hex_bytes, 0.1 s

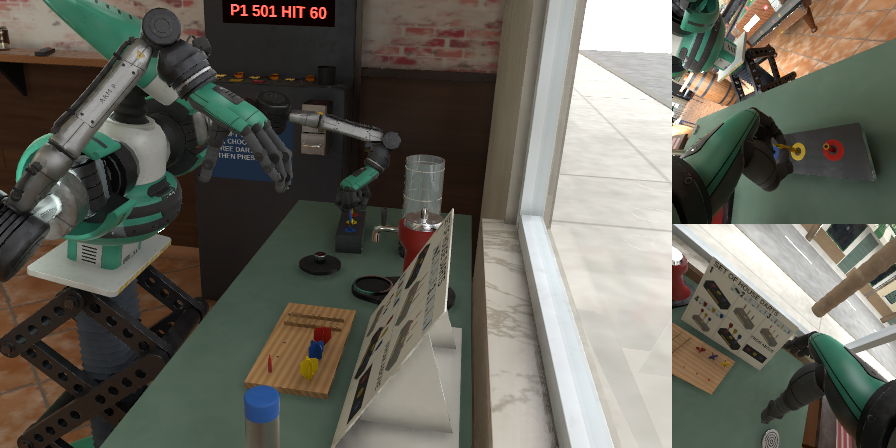R -125 263 857, 0 100 0, 99 0 -16, 96, tips 15 -12 123, 21 106 124, 4 106 125, -13 107 122, -28 104 102. L 59 592 1611, 3 100 -10, 93 1 36, 0, tips 17 -37 105, 19 -54 107, 7 -45 62, -10 -43 56, -22 -41 51. Base. Camera 669, 1 36 93, 100 -2 0

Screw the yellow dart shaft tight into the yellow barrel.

8008008008008008000008008008008008008008008008008008008008008008008027FE7E67FB7FE7C6FFF7F582C8147F37CD81E800800800800800800800800800800800800
